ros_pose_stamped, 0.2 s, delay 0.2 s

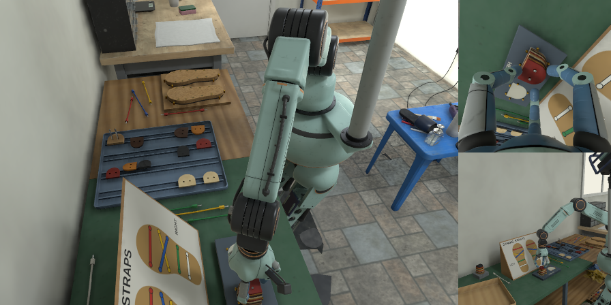R 335 502 86, 0 1 -100, 100 -6 0, 48, tips 0 -32 146, 28 16 146, -27 16 146. Base. Camera 460 800 797, -18 -70 -69, -97 24 0
pose: {position: {x: 0.3349, y: 0.5023, z: 0.0858}, orientation: {x: -0.728, y: -0.686, z: -0.004, w: 0.005}}
gripper: {position: 0.0478}
thumb: {thumb_x: 0.0000, thumb_y: -0.0321, thumb_z: 0.1465}
index: {index_x: 0.0276, index_y: 0.0160, index_z: 0.1464}
middle: {middle_x: -0.0274, middle_y: 0.0160, middle_z: 0.1464}
base: {forward: 0.0000, left: 0.0000, turn_left: 0.000}

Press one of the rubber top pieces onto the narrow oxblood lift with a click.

pose: {position: {x: 0.3378, y: 0.4885, z: 0.1216}, orientation: {x: -0.740, y: -0.673, z: -0.005, w: 0.005}}
thumb: {thumb_x: 0.0000, thumb_y: -0.0323, thumb_z: 0.1465}
index: {index_x: 0.0283, index_y: 0.0163, index_z: 0.1464}
middle: {middle_x: -0.0281, middle_y: 0.0162, middle_z: 0.1465}
base: {forward: -0.0001, left: 0.0000, turn_left: 0.000}
